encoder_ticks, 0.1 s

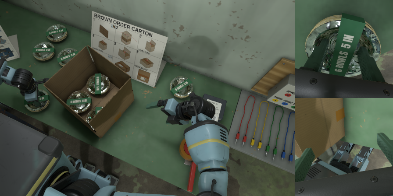R joints 124 74 -123 101 -45 70 12, 398 -333 255, -9 64 -76, -1 -76 -65, 110. L joints 94 61 -121 126 -114 71 19, 285 306 50, -9 11 -99, -79 -62 0, 52. Torso joints 502. Base. Camera 121 -407 1054, 37 17 -91, 41 -91 0
3461,2893,648,3198,1540,2845,2180,110,3119,2746,673,3484,751,2851,2269,52,502,0,0,2048

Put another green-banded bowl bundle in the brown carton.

3461,2892,648,3198,1541,2845,2180,110,3110,2742,672,3478,742,2843,2271,52,502,0,0,2048
